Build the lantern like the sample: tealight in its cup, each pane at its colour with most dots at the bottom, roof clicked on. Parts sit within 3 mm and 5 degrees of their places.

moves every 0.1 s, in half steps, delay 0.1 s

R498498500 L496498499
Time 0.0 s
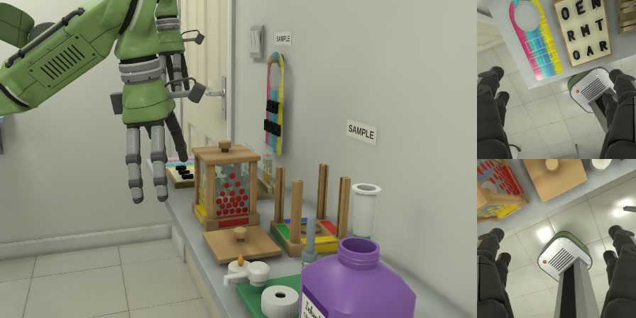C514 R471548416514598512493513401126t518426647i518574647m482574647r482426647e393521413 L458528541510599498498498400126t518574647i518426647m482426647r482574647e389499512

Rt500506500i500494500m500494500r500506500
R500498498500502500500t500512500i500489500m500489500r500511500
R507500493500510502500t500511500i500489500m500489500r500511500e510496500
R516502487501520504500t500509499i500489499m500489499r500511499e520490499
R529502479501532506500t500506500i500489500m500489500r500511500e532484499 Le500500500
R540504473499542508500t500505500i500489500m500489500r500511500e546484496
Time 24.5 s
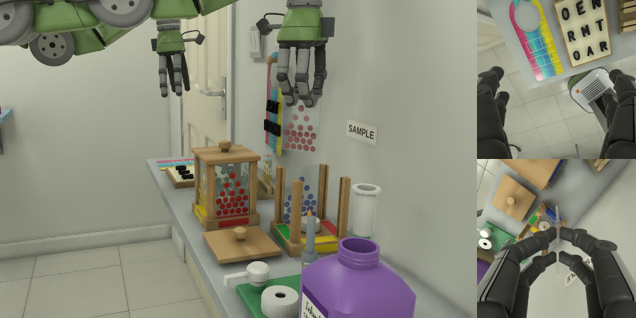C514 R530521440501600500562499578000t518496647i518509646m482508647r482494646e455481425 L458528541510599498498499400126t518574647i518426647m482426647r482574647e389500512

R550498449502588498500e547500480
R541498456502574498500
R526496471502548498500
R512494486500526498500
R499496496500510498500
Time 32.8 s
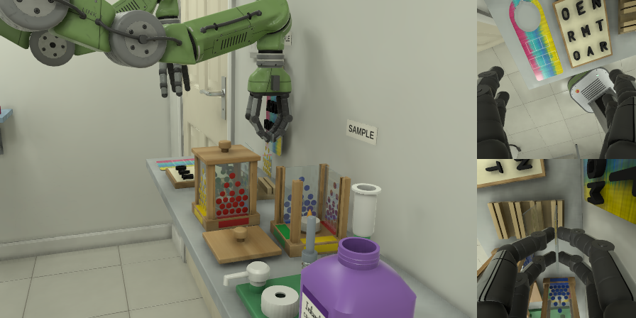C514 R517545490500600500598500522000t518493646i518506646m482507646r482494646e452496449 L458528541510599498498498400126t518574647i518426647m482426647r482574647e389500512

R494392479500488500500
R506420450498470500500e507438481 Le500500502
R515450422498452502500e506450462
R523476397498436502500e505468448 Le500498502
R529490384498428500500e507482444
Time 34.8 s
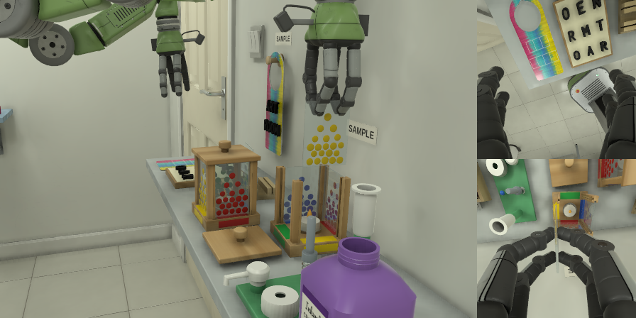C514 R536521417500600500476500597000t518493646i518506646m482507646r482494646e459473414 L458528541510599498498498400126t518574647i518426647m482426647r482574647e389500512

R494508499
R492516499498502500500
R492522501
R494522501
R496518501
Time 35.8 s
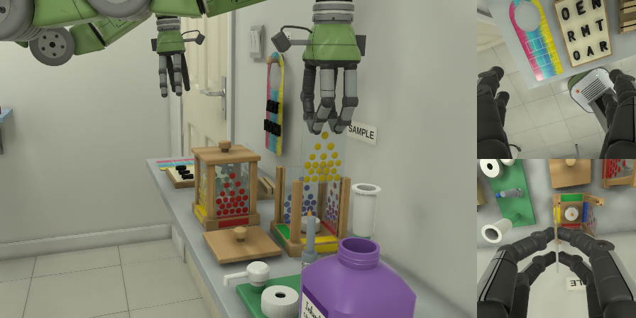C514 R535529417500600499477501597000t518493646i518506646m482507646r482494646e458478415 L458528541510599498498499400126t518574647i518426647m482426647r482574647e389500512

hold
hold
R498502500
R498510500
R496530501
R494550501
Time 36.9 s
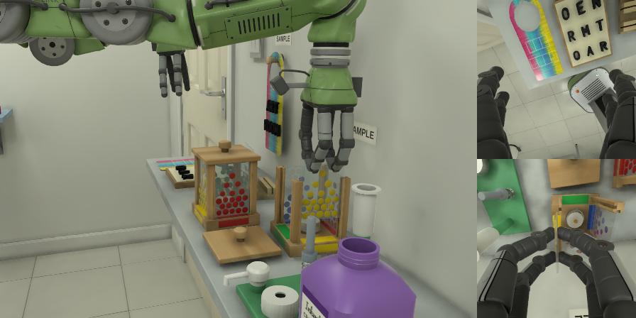C514 R535546417500600499477501597000t518493646i518507646m482507646r482494646e457488415 L458528541510599498498499400126t518574647i518426647m482426647r482574647e389500512

R496528501t500512494i500482491m500483491r500518490
R496512501t500504498i500494497m500494497r500506497
R496504499t500499500i500501500m500501500r500499500
Rt500499500i500501500m500501500r500499500
Rt500498500i500501500m500501500r500498500
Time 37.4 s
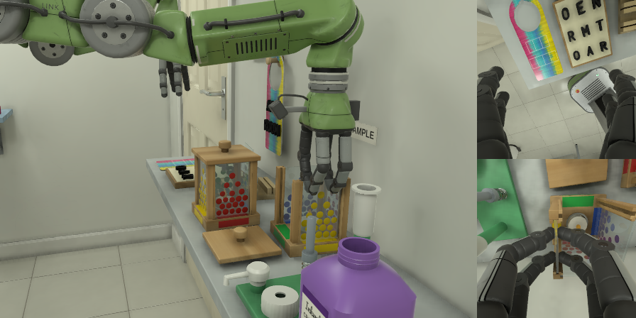C514 R535553417500600499477501597000t518492646i518508647m482508646r482493647e457492415 L458528541510599498498499400126t518574647i518426647m482426647r482574647e389500512

Rt500498500i500502500m500502500r500498500
Rt500494500i500507500m500506500r500493500
Rt500493500i500509500m500508500r500492500
Ri500507500m500506500
hold
Ri500501500
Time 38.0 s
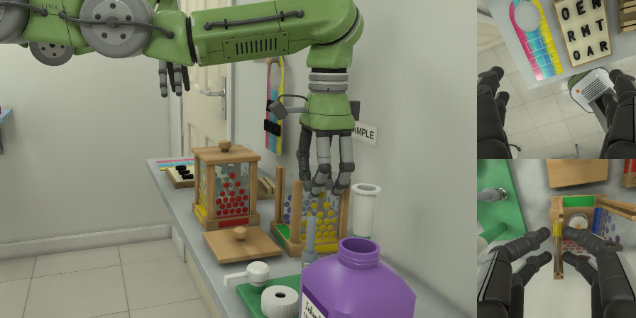C514 R535553417500600499477501597016t518484646i518516647m482516646r482485647e457492415 L458528541510599498498499400126t518574647i518426647m482426647r482574647e389500512

R496494501
R496490501
R496476503
R495462507500496500500
R484458527500482500500
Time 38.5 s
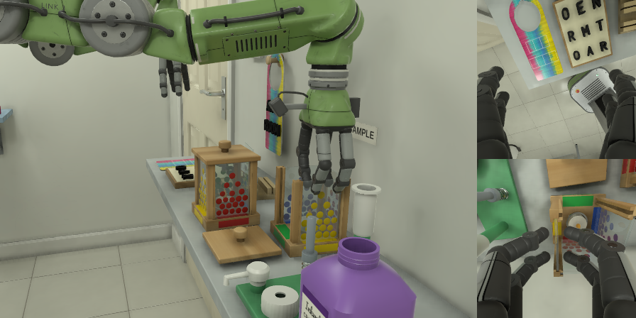C514 R535551417500600499477501597018t518484646i518517647m482517646r482483647e457491415 L458528541510599498498499400126t518574647i518426647m482426647r482574647e389500512

R473466555500466502500
R460480586500446502500
R452490610500432500500
R447498620500424500500
R446498623500422502500
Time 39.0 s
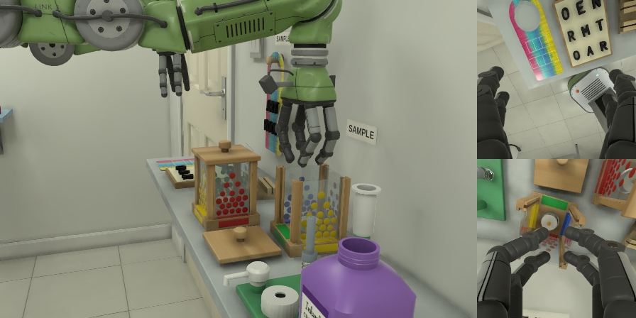C514 R528544434501600499443501582018t518484646i518517647m482517646r482483647e452490422 L458528541510599498498499400126t518574647i518426647m482426647r482574647e389500512

R446500623500422502500
R446500623502422502500
R446500623502422502500e482488552
R447500620502424502500e487484553
R452502612502430500500e490486550
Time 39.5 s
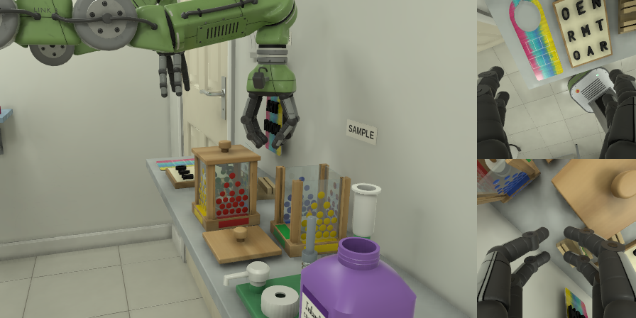C514 R515545466500600499403500526018t518484646i518517647m482517646r482483647e445489434 L458528541510599498498499400126t518574647i518426647m482426647r482574647e389499512

R456506597502438500500
R469506568502456500500
R481504534500478500500
R492500512500492500500
R496500501
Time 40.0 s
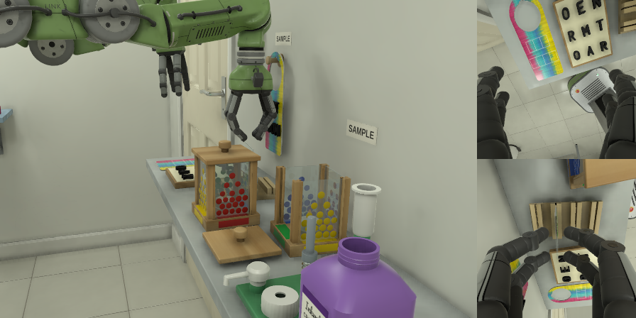C514 R506546488500600499402500479018t518484646i518517647m482517646r482483647e442487444 L458528541510599498498498400126t518574647i518426647m482426647r482574647e389499512

R498500498502500500500
hold
hold
R498500498
R498504498
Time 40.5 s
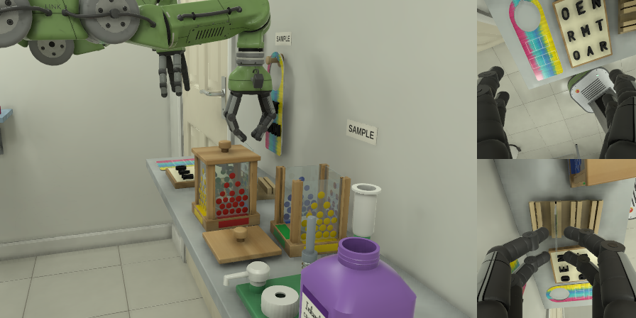C514 R506547488500600500402500478018t518484646i518517647m482517646r482483647e442487444 L458528541510599498498499400126t518574647i518426647m482426647r482574647e389499512

R496514501
R496526501
R496532501
R498530498i500498500r500502500
R498522498t500504501i500494500m500496501r500505500
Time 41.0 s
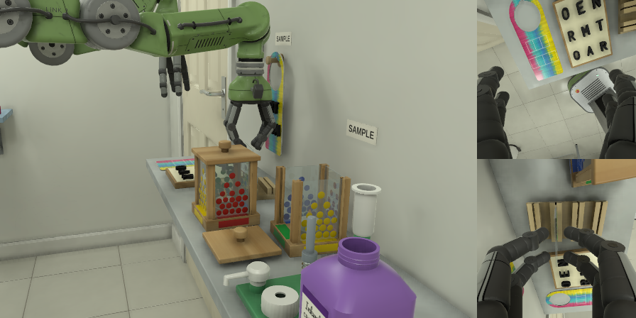C514 R506553488500600500402500478017t518484646i518517647m482517646r482483647e442490444 L458528541510599498498499400126t518574647i518426647m482426647r482574647e389499512

R498512498r500505500
Rt500504500i500494500m500495500r500506500
Rt500506500i500494500m500494500r500506500
Rt500506500i500494500m500494500r500506500
Rt500505500i500494500m500494500r500506500
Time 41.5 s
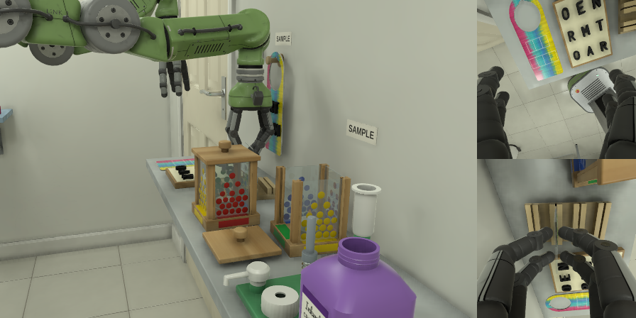C514 R506555488500600500402500478004t518490647i518509647m482511647r482491647e442491444 L458528541510599498498499400126t518574647i518426647m482426647r482574647e389499512

Rt500505500i500498500m500494500
Rt500505497i500491495m500492496r500508496
Rt500511494i500482490m500484491r500517491
R496498501t500517490i500474484m500476485r500525485
R496492501i500475486
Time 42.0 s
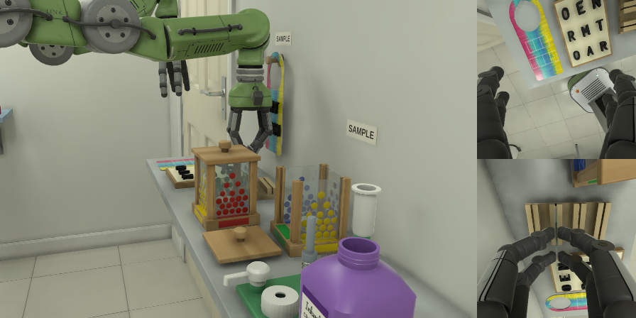C514 R506555488500600500402500478000t518493646i518507647m482507646r482493647e442491444 L458528541510599498498498400126t518574647i518426647m482426647r482574647e389499512

R496472501m500477487
R496450499
R498420498
R498396498
R499384494
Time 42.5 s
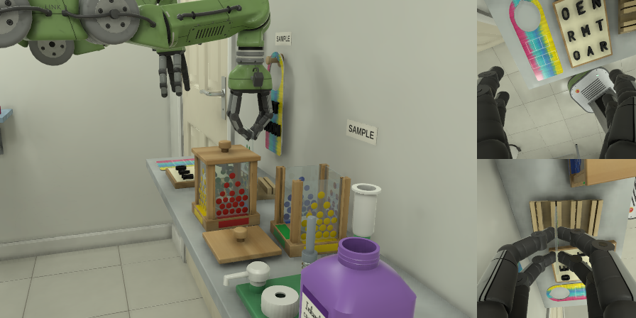C514 R506543488500600500402500478000t518494646i518507646m482507646r482494646e442487444 L458528541510599498498499400126t518574647i518426647m482426647r482574647e389499512

R499388484
R507412456
R516444424e509484470
R523476397e509506458
R529490382500498502500e508506450
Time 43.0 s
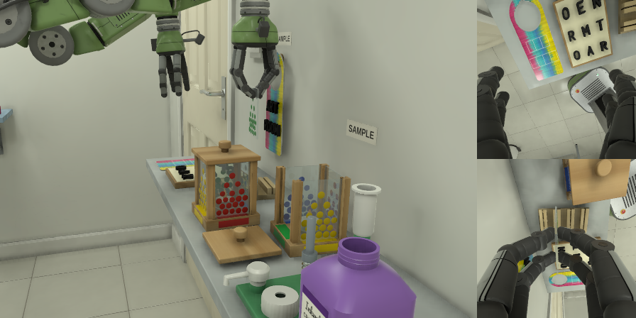C514 R510521474500600500402501478000t518494646i518507646m482507646r482494646e443477438 L458528541510599498498498400126t518574647i518426647m482426647r482574647e389500512

R530496375e507498448
R527498374498498500500e507496448
R528500376e510504452
R526498378e515506455
R525496386e517500459
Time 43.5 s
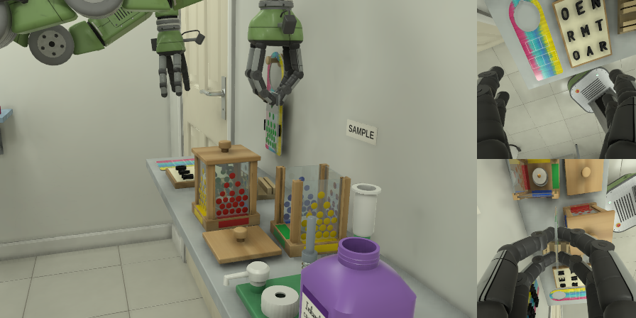C514 R517521445500600501403500477000t518494646i518507646m482507646r482494646e444477426 L458528541510599498498498400126t518574647i518426647m482426647r482574647e389499512

R521498399498498500500e516494463
R514498429e512494474
R507498460e508498486
R500498486e505500495
Re502500500
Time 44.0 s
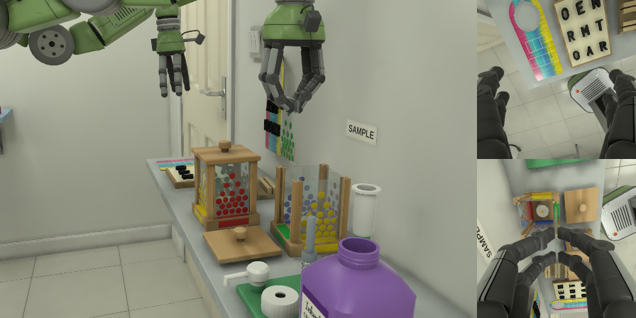C514 R522521425499600500403499476000t518494646i518507646m482507646r482494646e447477418 L458528541510599498498499400126t518574647i518426647m482426647r482574647e389499512

hold
hold
R498502498
R499508496
R499516494500502498500
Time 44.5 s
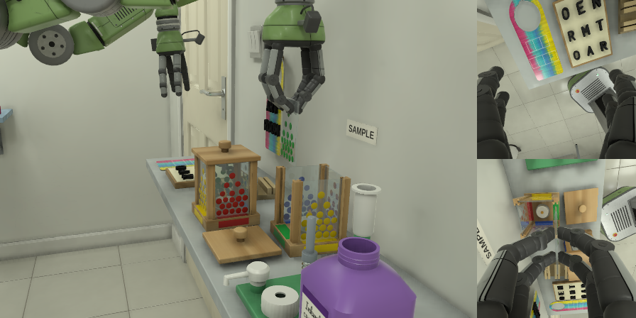C514 R522522425499600500403499476000t518494646i518507646m482507646r482494646e447477418 L458528541510599498498498400126t518574647i518426647m482426647r482574647e389499512

R497522496
R496522499
R496518499
R498512498
R498508500
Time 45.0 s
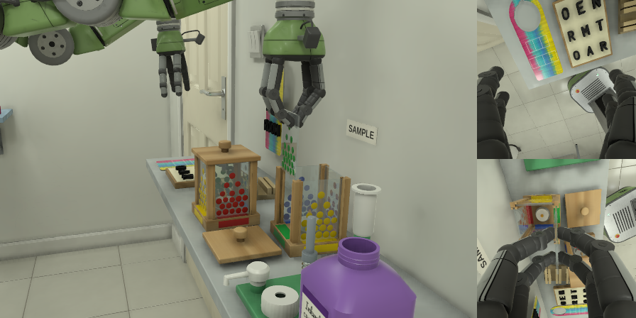C514 R522527424500600500403500477000t518494646i518507646m482507646r482494646e446480417 L458528541510599498498499400126t518574647i518426647m482426647r482574647e389499512

R496502501
hold
Ri500476487m500478488
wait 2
R498502500
R498512500
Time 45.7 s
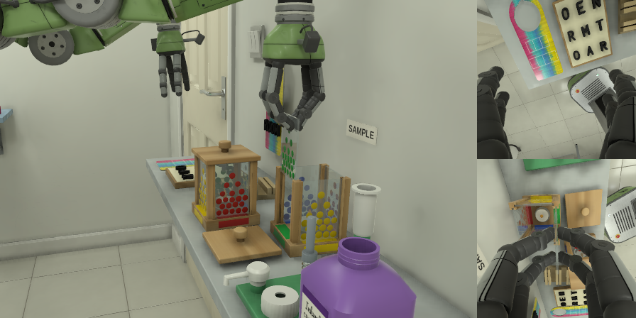C514 R522528425500600500403500477000t518494646i518507646m482507646r482494646e446481417 L458528541510599498498499400126t518574647i518426647m482426647r482574647e389499512

R496530499
R496550499
R496564499
R496568501
R496566501
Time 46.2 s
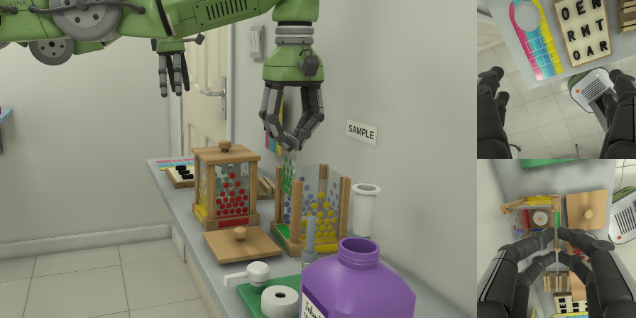C514 R522538424500600500403500477000t518494646i518507646m482507646r482494646e446487417 L458528541510599498498499400126t518574647i518426647m482426647r482574647e389499512

R496558501
R496542501
R496528499t500512494i500482491m500483492r500519490
R498514498t500504498i500493497m500494497r500507497
Rt500499500i500501500m500501500r500499500
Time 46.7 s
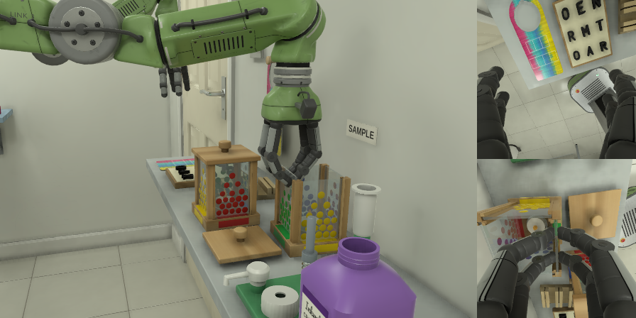C514 R522552425500600500403500477000t518493646i518507646m482507646r482494646e445494417 L458528541510599498498499400126t518574647i518426647m482426647r482574647e389499512

R498498500t500499500i500501500m500501500r500499500
R496498501500500500500t500498500i500502500m500501500r500498500
Rt500498500i500502500m500502500r500498500
Rt500494500i500506500m500505500r500494500
Rt500493500i500508500m500508500r500492500
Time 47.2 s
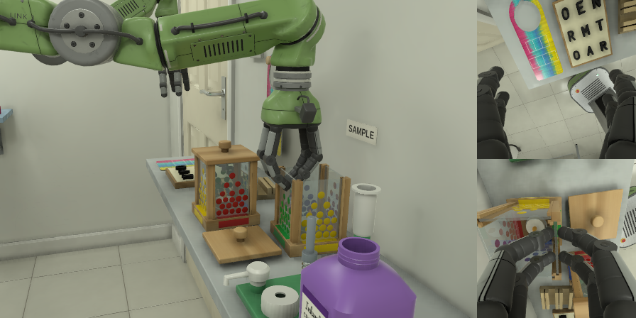C514 R522553425500600500403500477004t518490646i518510647m482510647r482491647e445495417 L458528541510599498498499400126t518574647i518426647m482426647r482574647e389499512

Rm500506500
R498494498t500497500i500504500
R496486499
R496470499
R494460499500494498500t500497500i500503500m500503500r500497500
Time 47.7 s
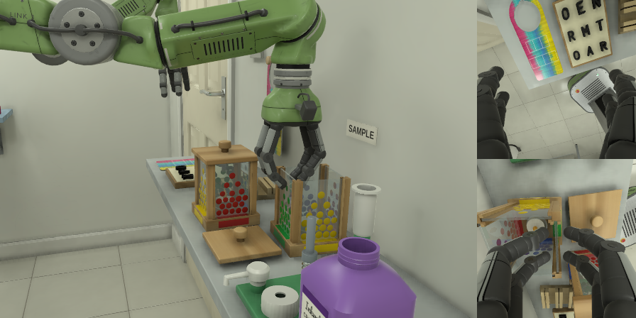C514 R522551424500600500403500477018t518483647i518517647m482516647r482483647e445494417 L458528541510599498498499400126t518574647i518426647m482426647r482574647e389499512

R485460496497480492500t500491500i500508500m500509500r500491500
R474470492493466485500t500491500i500509500m500509500
R463484488488450480500
R457494485484438476500
R455500483480434475500i500501500
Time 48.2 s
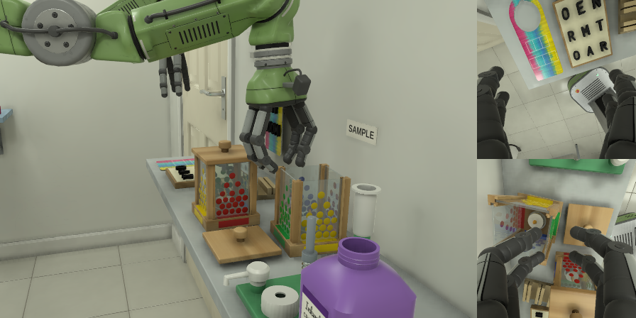C514 R517544422513599495414509450035t518474647i518526647m482525647r482475647e436495417 L458528541510599498498498400126t518574647i518426647m482426647r482574647e389499512

R457502483476434476500
R459504483472434476500e412542493
R459512485472440478500e415546490
R465534488475452484500
R474556490480466489500
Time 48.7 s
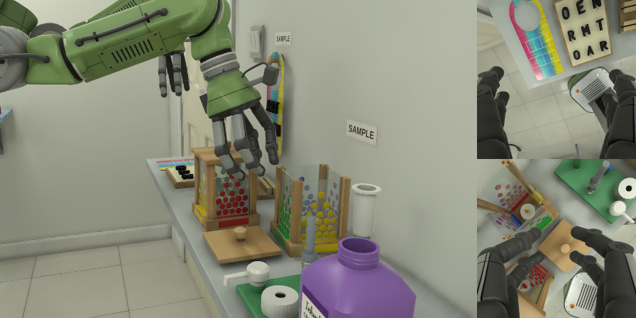C514 R508546418538592488458506410036t518474647i518526647m482526647r482474647e411505414 L458528541510599498498499400126t518574647i518426647m482426647r482574647e389500512

R485576494487480494500
R491580497
R498556500
R498528500
R496510501
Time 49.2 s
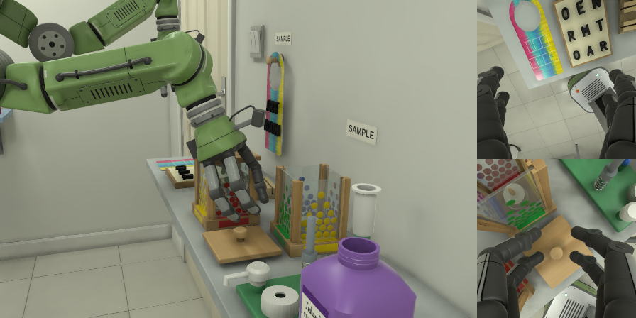C514 R506562417543589486470500405036t518474647i518526647m482526647r482474647e402511413 L458528541510599498498499400126t518574647i518426647m482426647r482574647e389499512

hold
hold
hold
R498502498
R498508498
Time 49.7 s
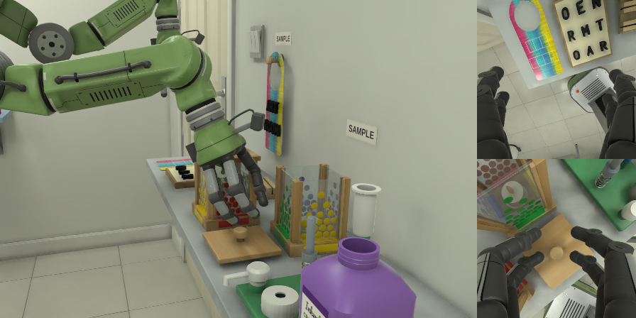C514 R505563417543589486469500405036t518474647i518526647m482526647r482474647e402512413 L458528541510599498498499400126t518574647i518426647m482426647r482574647e389500512

R498518500
R498528500
R498532500
R498528498t500503500i500497500m500497500r500503500
R498518500t500508500i500491500m500491500r500506500
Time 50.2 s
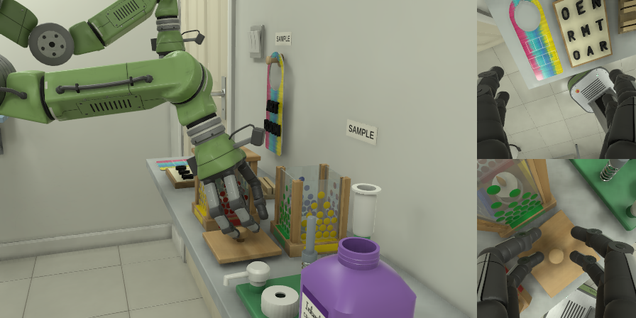C514 R505570417543589486469500405036t518474647i518526647m482526647r482474647e402513413 L458528541510599498498499400126t518574647i518426647m482426647r482574647e389500512

R496508501t500510500i500495500m500495500
Rt500505500i500494500m500495500r500506500
Rt500504500i500495500m500495500r500506500
R498498500t500507497i500488496m500488496r500512496
Rt500517492i500475488m500474488r500525488
